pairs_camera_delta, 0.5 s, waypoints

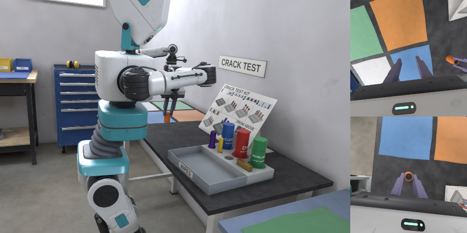R -41 -19 1488, -19 79 58, 93 -4 36, 29. L -36 -171 1697, -8 96 28, 30 29 -91, 50. Base. Camera 489, 8 -96 -28

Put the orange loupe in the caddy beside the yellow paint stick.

R: position x=+30 y=-33 z=-71 rotation rx=-0.9 ry=+9.0 rz=+2.7 grip=-3 | L: position x=+0 y=+0 z=+0 | base forward=+0 left=+0 turn_left=+0.0
